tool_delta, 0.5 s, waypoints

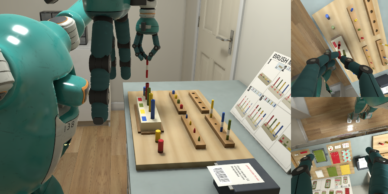R -44 120 336, 0 100 0, 4 0 100, 126, tips 0 -75 146, 12 74 147, -12 74 147. L 9 247 1036, 0 100 0, 91 -1 -42, 6, tips 0 10 145, 12 -9 145, -12 -18 146. Base. Camera 493, 1 37 93, 100 -1 0

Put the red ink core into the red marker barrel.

R500500500 L500501510500500500497t500499499i500503499m500500500 B500500500
